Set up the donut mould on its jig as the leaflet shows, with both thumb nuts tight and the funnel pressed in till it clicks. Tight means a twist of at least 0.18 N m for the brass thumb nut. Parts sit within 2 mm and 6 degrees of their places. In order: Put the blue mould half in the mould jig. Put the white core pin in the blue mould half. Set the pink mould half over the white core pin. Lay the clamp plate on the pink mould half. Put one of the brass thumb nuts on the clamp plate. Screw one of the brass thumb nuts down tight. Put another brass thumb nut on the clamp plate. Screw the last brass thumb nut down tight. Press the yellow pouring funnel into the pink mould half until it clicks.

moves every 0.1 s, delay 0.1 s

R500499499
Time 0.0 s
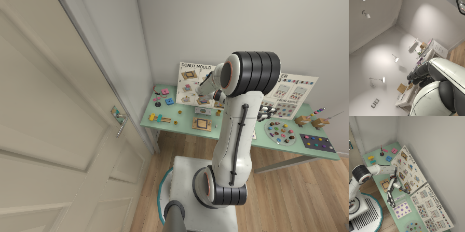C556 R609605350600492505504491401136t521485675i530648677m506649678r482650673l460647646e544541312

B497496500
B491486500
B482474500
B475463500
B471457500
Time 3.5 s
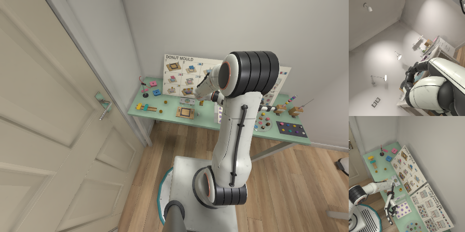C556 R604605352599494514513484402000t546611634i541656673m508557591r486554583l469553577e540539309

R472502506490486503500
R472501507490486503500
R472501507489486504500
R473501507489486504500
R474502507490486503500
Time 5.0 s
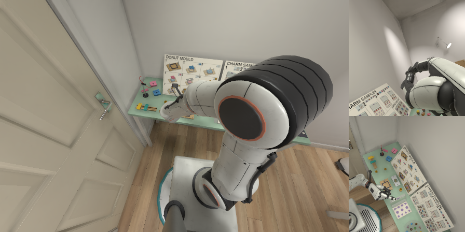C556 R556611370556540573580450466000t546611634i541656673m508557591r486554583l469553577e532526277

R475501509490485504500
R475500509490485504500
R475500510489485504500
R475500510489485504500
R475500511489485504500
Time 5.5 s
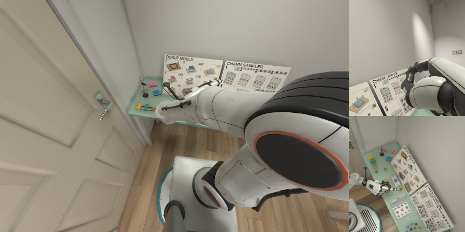C556 R541613376532557575588452499000t546611634i541656673m508557591r486554583l469553577e539524265

R475500511489485504500
R475500511489485504500
R475501511489485504500
R475500511489485504500
R475500512490485504500
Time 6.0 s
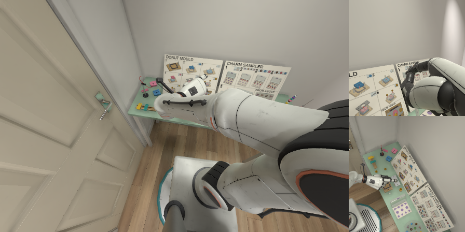C556 R525615382508574567586461532000t546611634i541656673m508557591r486554583l469553577e545524257

R476500512490485504500
R476500512489485504500
R476501513489485504500
R475501513490485504500
R475501513490485504500
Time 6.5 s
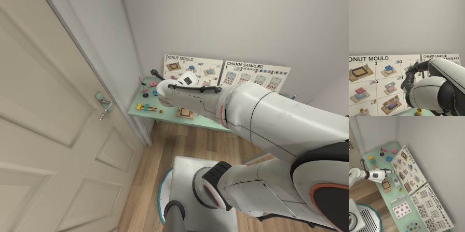C556 R509617388486585550575476562000t546611634i541656673m508557591r486554583l469553577e546524255

R475501513489485504500
R475501514489486504500
R475501514490486504500
R475501514490486504500
R476501515490486504500
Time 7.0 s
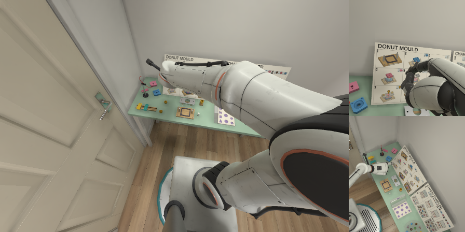C556 R493618394470592525556496583000t546611634i541656673m508557591r486554583l469553577e542524263

R475502515490485504500
R475503515490485504500
R475502515490486504500
R474502515490486504500
R475503514490486504500
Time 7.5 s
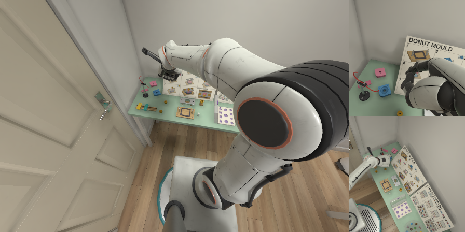C556 R477620401461592497531516594000t546611634i541656673m508557591r486554583l469553577e535526279

R480503511492489504500
R487503507494493503500
R495501503497497502500
hold
hold
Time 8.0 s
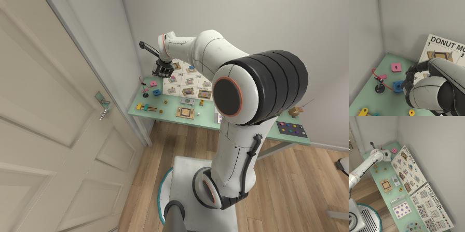C556 R470621404459590483519526595000t546611634i541656673m508557591r486554583l469553577e532530288

R501499499
hold
hold
hold
R502498498
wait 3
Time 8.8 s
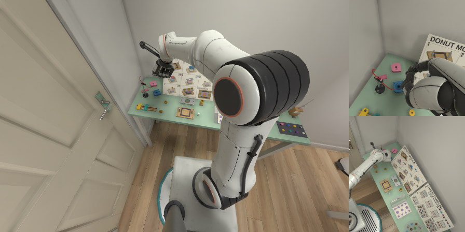C556 R471621404459590484519526595000t546611634i541656673m508557591r486554583l469553577e532529288

hold
R501502499e500503500
R501508499e500509500
R501515499e500516500
R501520499e500520500
R501524499e500521501
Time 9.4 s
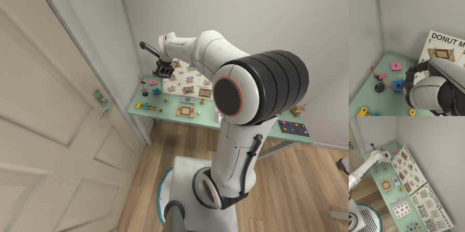C556 R470622404459590484519526595000t546611634i541656673m508557591r486554583l469553577e532530288

R501524499e500521501
R501521499e500521500
R501518499e501520499
R501518499e501520499
R501519499e500520499
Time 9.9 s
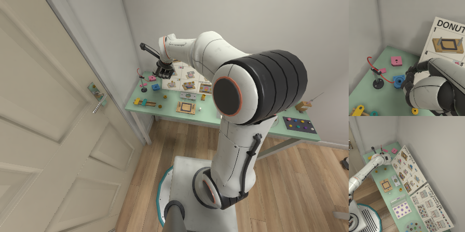C556 R470623404459590484519526595000t546611634i541656673m508557591r486554583l469553577e532530289

R501518499e500520499
R501518499e500520499
R501519499e500520499
R501519499e500520500
R501519499e500520500
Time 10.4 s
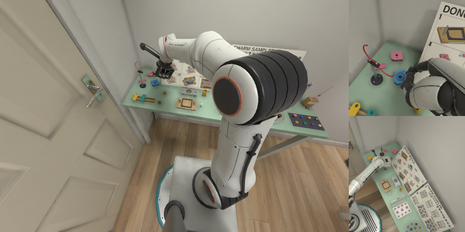C556 R470623404459590484519526595000t546611634i541656673m508557591r486554583l469553577e532530288

R501516499e501520499
R501510499e501517498
hold
R501499499
hold
